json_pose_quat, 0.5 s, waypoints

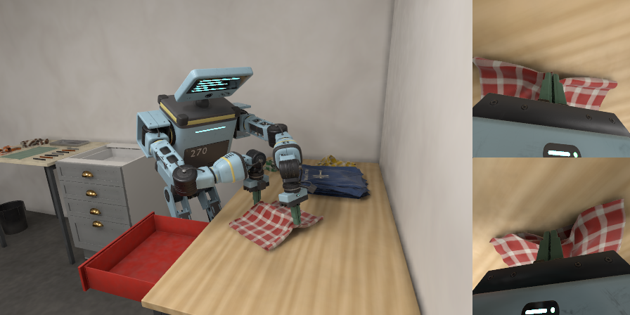R 439 37 873, 0 0 -100, -1 100 0, 2. L 668 43 876, 20 0 -98, 1 -100 0, 2. Base. Camera 1352 -737 1448, -77 57 -29, 60 80 -5
{"right": {"position": [0.439, 0.037, 0.873], "rotation": [0.001, -0.003, 1.000, 0.000], "gripper": 0.002}, "left": {"position": [0.668, 0.043, 0.876], "rotation": [0.001, -0.995, -0.003, -0.101], "gripper": 0.002}, "base": [0.000, 0.000, 0.000]}

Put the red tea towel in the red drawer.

{"right": {"position": [0.430, 0.038, 1.033], "rotation": [0.000, -0.003, 1.000, 0.000], "gripper": 0.000}, "left": {"position": [0.666, 0.043, 1.034], "rotation": [0.000, -0.998, -0.002, -0.064], "gripper": 0.000}}
